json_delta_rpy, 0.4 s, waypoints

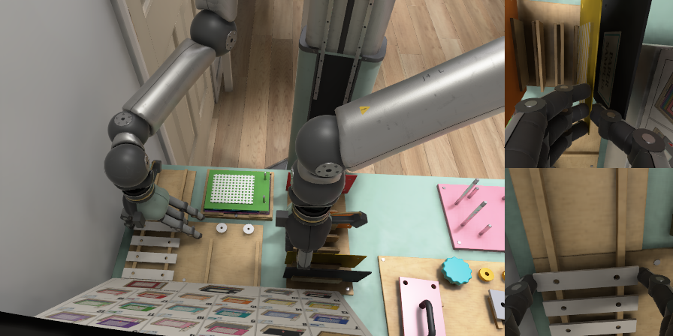R 486 -320 19, 0 1 -100, -20 98 1, 104, tips 0 -64 146, 23 96 135, 0 57 148, -23 96 135. L 505 7 117, 5 1 -100, 98 20 5, 0, tips 0 9 145, 23 -7 146, 0 -7 147, -23 -6 146. Base. Camera 793 0 783, -55 -17 -82, -26 96 -2

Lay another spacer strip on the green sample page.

{"right": {"position": {"x": -0.7, "y": 0.8, "z": -0.3}, "grip": 0.71, "thumb": {"thumb_x": 0.0, "thumb_y": 15.4, "thumb_z": 1.4}, "index": {"index_x": 0.0, "index_y": -11.7, "index_z": 7.1}, "middle": {"middle_x": 0.0, "middle_y": -23.1, "middle_z": -0.3}, "ring": {"ring_x": 0.0, "ring_y": -8.1, "ring_z": 5.3}}, "left": {"position": {"x": 1.4, "y": 1.3, "z": 0.2}, "rotation": {"roll": 0.0, "pitch": -0.3, "yaw": 0.0}, "thumb": {"thumb_x": 0.0, "thumb_y": -15.5, "thumb_z": -8.2}, "index": {"index_x": 0.0, "index_y": 7.9, "index_z": -3.2}, "middle": {"middle_x": 0.0, "middle_y": 8.3, "middle_z": -4.1}, "ring": {"ring_x": 0.0, "ring_y": 7.5, "ring_z": -3.1}}, "base": {"forward": 0.0, "left": -0.1, "turn_left": 0.0}}
